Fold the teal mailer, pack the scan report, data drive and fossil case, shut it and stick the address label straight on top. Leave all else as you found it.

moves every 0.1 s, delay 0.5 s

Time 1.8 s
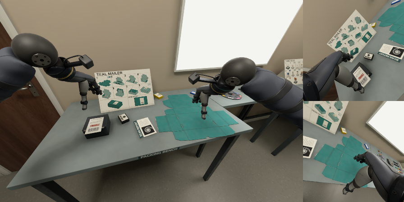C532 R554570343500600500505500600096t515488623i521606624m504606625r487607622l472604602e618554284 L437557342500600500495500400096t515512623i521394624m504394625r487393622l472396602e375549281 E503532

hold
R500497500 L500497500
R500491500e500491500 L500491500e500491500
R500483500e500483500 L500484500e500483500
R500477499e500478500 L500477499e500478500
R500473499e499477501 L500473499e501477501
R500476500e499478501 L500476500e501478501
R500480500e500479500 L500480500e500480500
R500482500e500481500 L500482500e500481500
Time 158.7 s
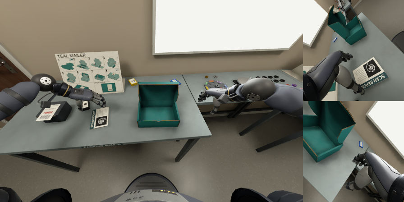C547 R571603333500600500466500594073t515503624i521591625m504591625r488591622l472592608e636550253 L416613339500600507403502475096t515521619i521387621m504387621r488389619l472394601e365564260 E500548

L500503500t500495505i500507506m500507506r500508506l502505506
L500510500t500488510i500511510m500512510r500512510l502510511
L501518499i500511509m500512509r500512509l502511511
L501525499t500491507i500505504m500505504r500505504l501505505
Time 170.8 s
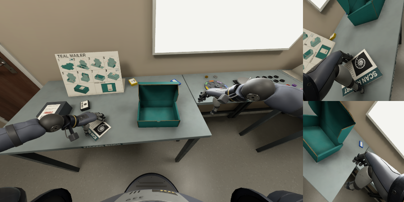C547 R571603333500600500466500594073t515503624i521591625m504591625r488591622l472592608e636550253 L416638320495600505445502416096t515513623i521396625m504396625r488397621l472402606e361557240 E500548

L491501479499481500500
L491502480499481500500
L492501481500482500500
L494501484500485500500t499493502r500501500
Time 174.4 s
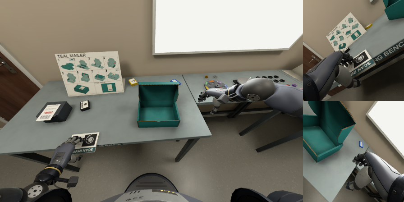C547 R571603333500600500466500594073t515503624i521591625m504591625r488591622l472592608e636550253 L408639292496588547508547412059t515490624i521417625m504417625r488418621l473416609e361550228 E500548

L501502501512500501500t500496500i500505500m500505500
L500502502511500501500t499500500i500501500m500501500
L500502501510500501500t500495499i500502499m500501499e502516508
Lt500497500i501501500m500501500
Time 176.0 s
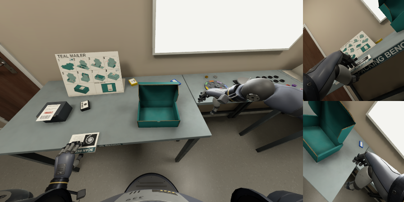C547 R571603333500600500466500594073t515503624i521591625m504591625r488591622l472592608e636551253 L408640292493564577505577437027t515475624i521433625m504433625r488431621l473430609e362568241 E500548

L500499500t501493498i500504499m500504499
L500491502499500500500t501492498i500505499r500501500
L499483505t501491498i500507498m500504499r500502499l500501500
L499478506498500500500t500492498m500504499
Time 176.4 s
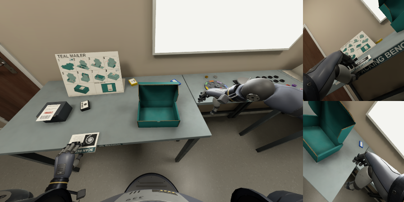C547 R571603333500600500466500594073t515503624i521591625m504591625r488591622l472592608e636551253 L408640292493563577505577437021t515471624i521435626m504434626r488436621l473436609e362568241 E500548

L500476508497500500500t500494498i500506498m500503499l500502500
L502473511496500499500t500494498i500505498m500503499
L506473517495500499500t500494498i500505498
L516480530496500500500t500493498i500505499m500502500
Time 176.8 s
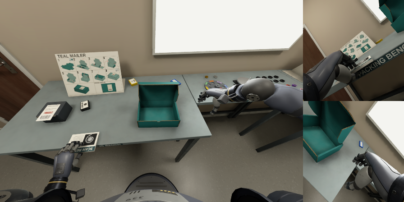C548 R571603333500600500466500594073t515503624i521591625m504591625r488591622l472592608e636550253 L408636293493564576505577436012t516465623i521438625m504437625r488439621l473438609e361564239 E500548

L527489542498500500500t500493498i499505499l500501500
L533494545498500499500i499506499m500502500
L535496542t500492498i499508498m500503499l500502500
L538496535499501500500m500504499l500502500
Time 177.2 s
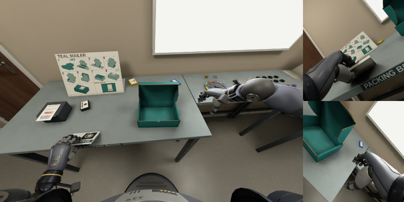C547 R571603333500600500466500594073t515503624i521591625m504591625r488591622l472592608e636551253 L409626298493569572506572431005t516461622i521442624m504440624r488440621l473440609e360553232 E500548

L540496527499500500500t501491497i500508497l500502500
L544496520498500500500t501490497i500508497l500502500e519534546
L548496517498500500500e524534549
L549493518497500500500m500503499e528530550
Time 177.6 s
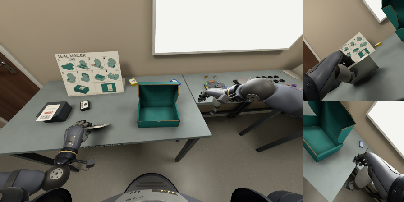C548 R571603333500600500466500594073t515503624i521591625m504591625r488591622l472592608e636550253 L422622317494571570506570429004t515461622i520442625m504442624r488440621l473441609e362564243 E500548

L544490520494501500500i500508497l500501500
L528482522489501500500
L511475523484502499500t500489496m501504498l500501500
L502472517482502498500
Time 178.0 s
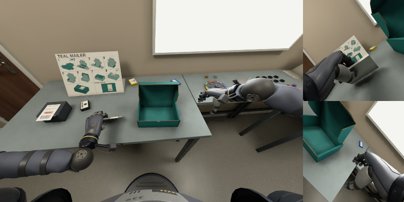C547 R571603333500600500466500594073t515503624i521591625m504591625r488591622l472592608e636550253 L442621327494573568506568427004t515461623i520443625m504443624r488440621l472443609e369578263 E500548

L500473509482502498500
L503474500482502499500
L506474493482502499500e503474513
L509474486481502499500
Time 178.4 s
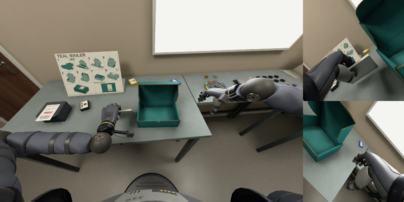C548 R571603333500600500466500594073t515503624i521591625m504591625r488591622l472592608e636550253 L454614336495583555505555417004t516461623i521443625m504443624r488440621l472443609e377580278 E500548

L513476483482502499500
L526483484485502500500
L541489489489501500500
L551495494493500500500e549497545
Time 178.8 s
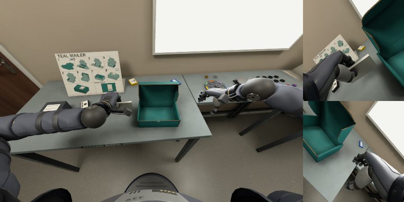C548 R571603333500600500466500594073t515503624i521591625m504591625r488591622l472592608e636550253 L456603336498595531503531405004t516461623i521443625m504443624r488440621l472444609e377569283 E500548

L554498498496500500500e553489541
Re500497500 L553500500500501500500e551485534
L552500503503503500500e549483527
L552501504504503500500e549481523
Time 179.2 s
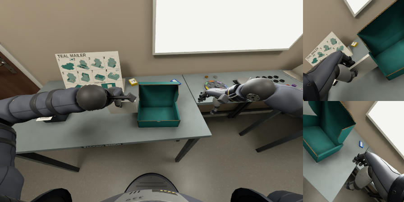C547 R571603333500600500466500594073t515503624i521591625m504591625r488591622l472592608e637550253 L467595329500600510501510400004t516461623i521443625m504443624r488440621l472444609e388564296 E500548

Re500500499 L550502505504503500500t500490497m500505498l500501500e548491516
L542501505504503499500e539497511
L531501503503502499500
L516501501
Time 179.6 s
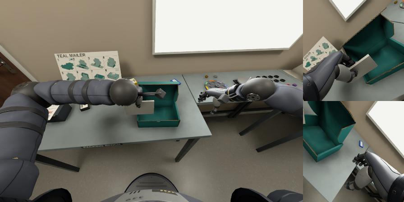C548 R571603333500600500466500594073t515503624i521591625m504591625r488591622l472592608e636550253 L490594329500600508499508400004t516461623i521443624m504443624r488440621l472444609e410558311 E500548

hold
hold
L499499500
hold
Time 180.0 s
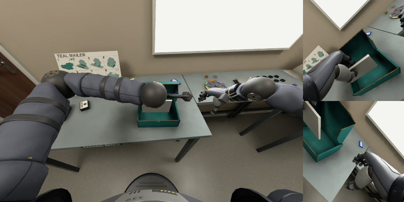C548 R571602333500600500466500594073t515503624i521591625m504591625r488591622l472592608e636549253 L508594331500599513495513401004t515462623i521443624m504443624r488440621l472444609e428554316 E500548

hold
hold
hold
hold
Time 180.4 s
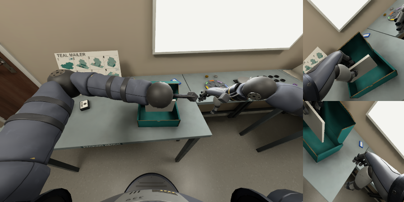C548 R571602333500600500466500594073t515503624i521591625m504591625r488591622l472592608e636549253 L510594331500599514495514401004t515462623i521443624m504443624r488440621l472444609e430554316 E500548

L499509505504500500500
L499519511509500500500
L499527515512500499500i500507498m500506497
L499530518513500499500
L498531519514500499500e499514499
L498531518514500499500
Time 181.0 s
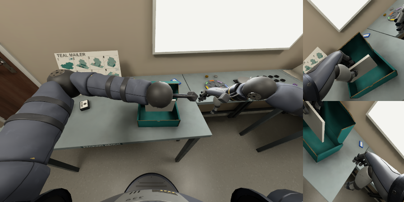C548 R571602333500600500466500594073t515503624i521591625m504591625r488591622l472592608e636549253 L510594332500599514495514401004t515462623i521443624m504443624r488440621l472444609e429555316 E500548

L498529516513500499500
L499526514512500499500
L499521509509500500500
L500516505506499500500t500491497i499506498m500504498l500501500e507510499
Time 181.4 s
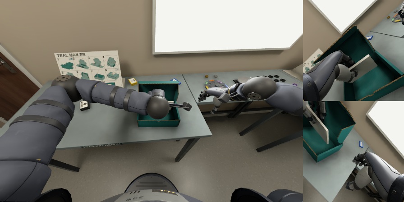C548 R571602333500600500466500594073t515503624i521591625m504591625r488591622l472592608e636549253 L510606339501595532495532405004t515462624i521443625m504444624r488440621l472445609e429561316 E500548

L501509502502497500500t500497499i500502499m500501499e508505500
L501505501497494500500t500501500i500499500m500499500r500499500l500499500e509505500
L500505499494495500500t500502500i500497500m500498500r500497500l500497500e504503500
L500505498494498500500t500499500i500499500m500499500r500499500l500498500
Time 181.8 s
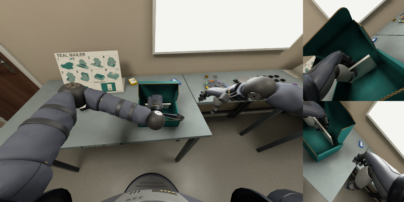C548 R571602333500600500466500594073t515503624i521591625m504591625r488591622l472592608e636549253 L509618347502587549496549413004t515462624i521443625m504444624r488440621l472445609e430569315 E500548

L499505497495500500500t500501500i500498500m500498500r500498500l500498500
L499507496494500500500t500503499i500496500m500496500r500496500l500496500
L500509496494500500500t500515500i500487501m500486501r500489501l500483500
L500509497495500500500t500508500i500496501m500495501r500497501l500491500
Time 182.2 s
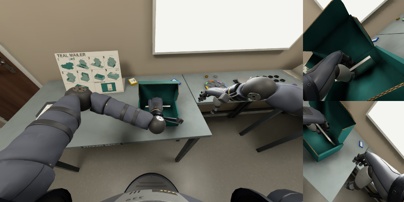C547 R571602333500600500466500594073t515503624i521591625m504591625r488591622l472592608e636549253 L509622348499587549501549413006t515464624i521443625m504443624r488440621l472445609e433571315 E500548

L500510497495500500500t500514500i500491500m500490501r500491500l500488500
L500511497494500500500t500508500i500497500m500497501r500496500l500496500
L500511498494500499500t500516499i500488500m500488500r500488500l500488500
L500511499494500499500t500508500i500496500m500496500r500497500l500496499
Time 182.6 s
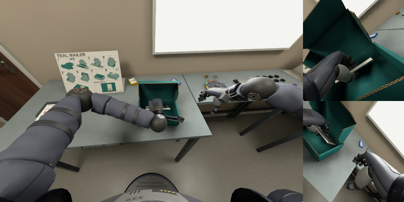C547 R571602333500600500466500594073t515503624i521591625m504591625r488591622l472592608e636549253 L509625346499591541501541409013t515467624i521439625m504439624r488436621l472440609e432572315 E500548

L500509500494500500500t500513499i500490500m500490500r500491500l500490499
L500505500495500500500r500495500e499497501
L499503498494500500500t500512499i500489500m500490500r500491500l500490500
L500503495493500500500i500494500r500495500
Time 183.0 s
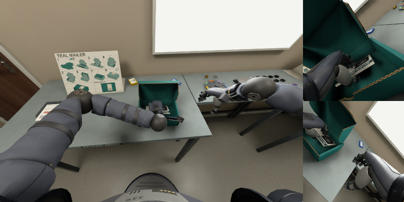C548 R571602333500600500466500594073t515503624i521591625m504591625r488591622l472592608e636549253 L509630344499594534501534406038t515482624i521429625m504429625r488426621l472426610e432575314 E500548

L500502492493500500500t500511500i500495500m500495500r500495500l500496500
L500502491494500500500t500507500
L500502494496500500500t500504500
Lt500500501
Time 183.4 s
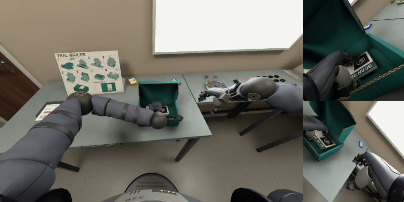C548 R571602333500600500466500594073t515503624i521591625m504591625r488591622l472592608e636549253 L509633344499597526502526403060t515493623i521418626m504418625r488417622l472415609e431574314 E500548

Lt500498501
Lt500497501
Rr500501500l500501500 Lt500496500
R497501507500499500500t500491500i500509500m500509500r500509500l500507497 L499493501t500495500
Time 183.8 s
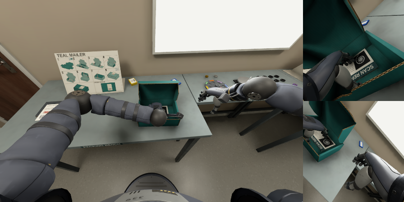C548 R571602333500600500466500594073t515503624i521591625m504591625r488591622l472592608e636549253 L509634341500599516502516401076t515503623i521412626m504412625r488412622l472411609e430574314 E500548

R493503518500497500500t500486499i500512500m500515500r500512500l500508496 L499480501t500494500
R489504530500494500500l500508496 L500465501e499481504
R485506539501491500500i500506499r500508499l499507496 L500454500t500499500i500498500m500498500r500498500l500497499e498474505
R482507545501490500500 L494455491500499500500t500509500i500490500m500490500r500490500l500492497e495477503
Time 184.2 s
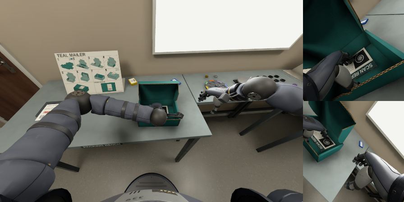C547 R571602333500600500466500594073t515503624i521591625m504591625r488591622l472592608e636549253 L509634340500599515502515401075t515501624i521412626m504412625r488411622l472411609e430575314 E500548

R481507547501490501500 L485466477499496500500t500512500i500489500m500488500r500489500l500492497e490483501
R481506547501490501500 L476479465498494500500i500491500r500491500l500492496
R481506546501490500500 L471490458498493500500t500504500e489492498
R484506541501492500500 L464497463498492500500e482478498
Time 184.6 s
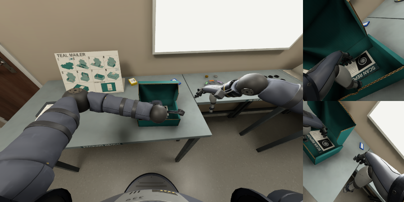C548 R567603342500600500459500591096t515489623i521603625m504605625r488603622l473598605e632547265 L509623341500599515502515401069t515496624i521412626m504412625r488411622l472411609e429567315 E500548

R488505532501494500500e486503516 L456499474498491500500e473466494
R492503519501496500500e487504515 L449500487497491500500e463462488
R496500508501498500500e494501507 L446500500497492499500e453468479
L450494513497492499500e449480474
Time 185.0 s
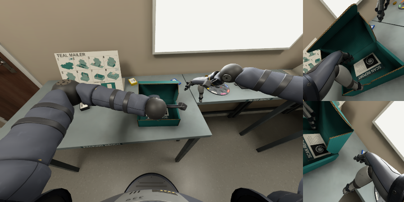C548 R559606363499600500446499584096t515488623i521604625m504605625r488607621l473601604e622546284 L502610329499599514508514401093t515507624i521399626m504400626r488400622l473403606e425562315 E500548

L458486525498491500500e455486475
L472478535498492500500e473486481
L486472541498493500500e489484490
L495468544498494500500e500485497
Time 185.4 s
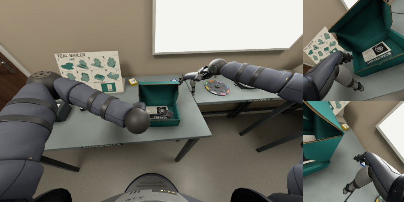C548 R554608374499600501439499579096t515488623i521604625m504605625r488607621l472601604e615547291 L482609320498599511520511403093t515508624i521399626m504400625r488399622l473403606e408548310 E500548

L497467545499494500500e506485501
L497467545499494500500e509486503
L496468544499494500500e512488505
L496468544499494500500e515488506
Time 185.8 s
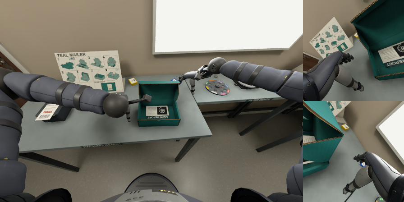C547 R555608375499600501439498579096t515488623i521604625m504605625r488607621l472601604e616547291 L467602332499600508532508406093t515508624i521399626m504400625r488399622l473403606e396541302 E500548

L497467544499494499500e518487507
L497468544499494499500e522488509
L497468543500494500500
L497472538500494500500
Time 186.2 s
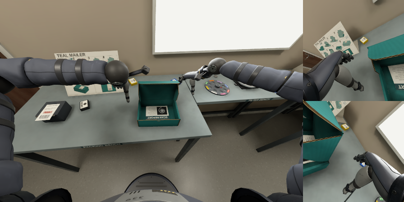C547 R555608375499600501439498579096t515488623i521604625m504605625r488607621l472601604e616547291 L465588352498600504541505409093t515507624i521399626m504400625r488399622l473403606e399535303 E500548

L497478530500495500500
L498486519
L499494507501499500500
hold
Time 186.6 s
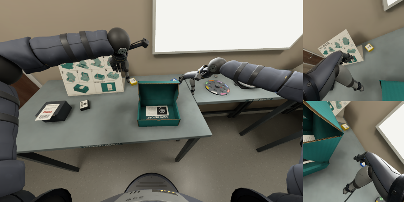C548 R555608375499600502439498579096t515488623i521604625m504605625r488607621l472601604e616547291 L463574371499600502549502413093t515507624i521399626m504400625r488399622l473403606e408530306 E500548

hold
L500500500
hold
hold
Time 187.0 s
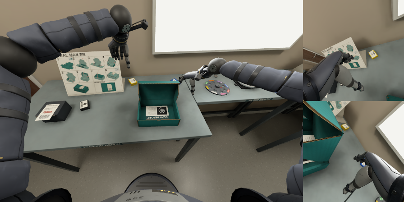C548 R555608375499600501439498579096t515488623i521604625m504605625r488607621l472601604e615547291 L462566382499600501553501416093t515507624i521399626m504400625r488399622l473403606e415528308 E500548

Li500499500m500499500
Lt500502500i500497499m500498500r500498500l499496498
Lt500504499i500496499m500496500r500497500l499495498
Lt500504499i500496499m500495500r500495500l499494497
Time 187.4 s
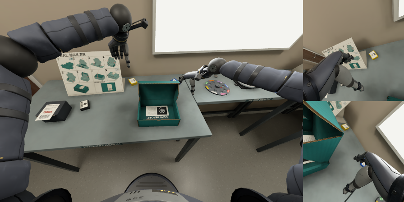C548 R555608375499600501439498579096t515488623i521604625m504605625r488607621l472601604e616547291 L463566382499600501554502416093t515507624i521399626m504400625r488399622l473403606e415528308 E500548

Ll499495497
Ll500497498
Ll500498499
Ll500499500
B501500500
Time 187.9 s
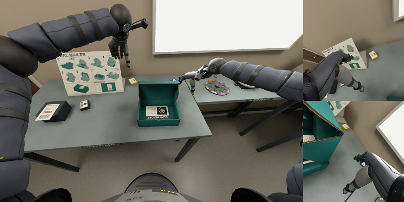C548 R555608375499600501439498579096t515488623i521604625m504605625r488607621l472601604e616547291 L463566382499600501554502416096t515510624i521397625m503397626r487397622l473400604e415528308 E500548

B510500498
B524500495
B538500491
B547500489
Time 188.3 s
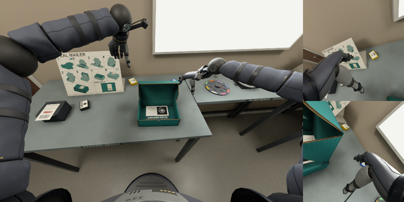C548 R555608375499600501439498579096t515488623i521604625m504605625r488607621l472601604e616547291 L463566382499600501554502416096t515512623i521396625m503394626r487393622l472395602e415528308 E500548

B551499488
B549499489
B540500492
B526500496
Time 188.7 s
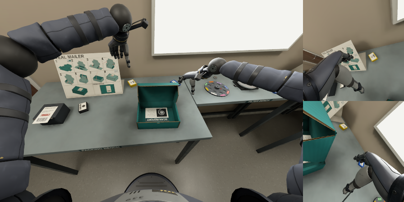C547 R555607375499600502439498579096t515488623i521604625m504605625r488607621l473601604e616547293 L463565382499600502554502416096t515512623i521396625m503394626r487394622l472396602e415528310 E500548

B511500497
hold
hold
hold
